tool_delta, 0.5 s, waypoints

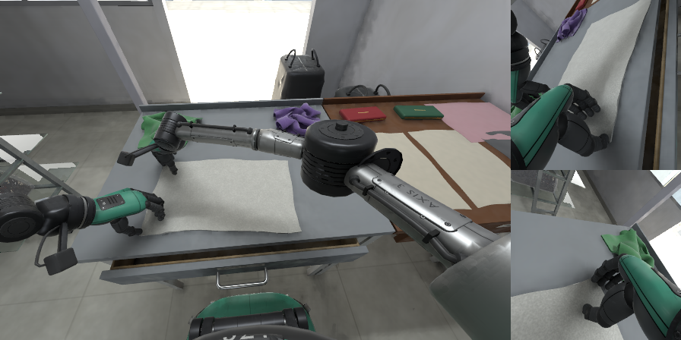R -270 444 373, -2 100 1, -73 -2 68, 40, tips 15 19 124, 21 74 125, 4 75 125, -13 75 122, -27 77 109. L -265 444 184, 2 100 2, -69 3 -72, 40, tips 14 -20 124, 21 -74 125, 4 -74 125, -13 -75 122, -27 -77 109. Base. Head -5 42. Camera 1265, 1 78 63, 100 -1 0

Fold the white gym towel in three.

R500500506500500500501t500500500i500500500m500501500r500500500l500500500 L500500505500500500499t500500500i500500500m500500499r500500500l500500500 B500500500 E500501
